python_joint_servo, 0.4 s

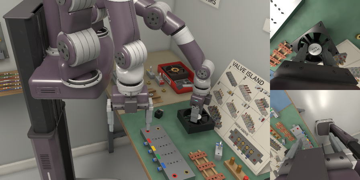R joints 45 4 18 140 0 18 41, 218 -345 299, 0 0 -100, -100 -6 0, 94. L joints -27 60 40 37 0 42 -3, 505 -39 93, 1 0 -100, 51 86 0, 51. Torso joints 912. Base. Camera 216 -926 799, 2 84 -55, 100 -1 2
right.servo_j([0.784, 0.065, 0.307, 2.448, 0.008, 0.316, 0.715])
right.gripper.move(0.094)
left.servo_j([-0.473, 1.045, 0.701, 0.653, -0.004, 0.733, -0.054])
left.gripper.move(0.051)
torso.move(0.912)
base.move(0.000, 0.000, 0.000)

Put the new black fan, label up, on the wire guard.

right.servo_j([0.783, 0.063, 0.307, 2.450, 0.008, 0.316, 0.716])
left.servo_j([-0.420, 0.665, 0.890, 0.923, -0.004, 0.658, -0.108])
left.gripper.move(0.041)
